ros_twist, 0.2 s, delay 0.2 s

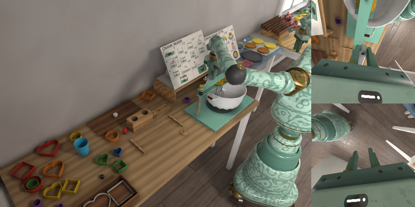R 256 -419 1118, -1 1 -100, 71 -71 -1, 31. L 454 316 1133, -1 1 -100, -100 1 1, 21. Base. Camera -189 1387 1943, 55 -53 -65, -69 -72 0

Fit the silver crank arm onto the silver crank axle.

right_twist: {linear: {x: 0.000, y: 0.000, z: 0.000}, angular: {x: 0.00, y: 0.00, z: 0.00}}
right_gripper: {position: 0.031}
left_twist: {linear: {x: 0.009, y: -0.233, z: 0.009}, angular: {x: 0.00, y: 0.00, z: 0.00}}
left_gripper: {position: 0.000}
cmd_vel: {linear: {x: 0.000, y: 0.000}, angular: {z: 0.00}}
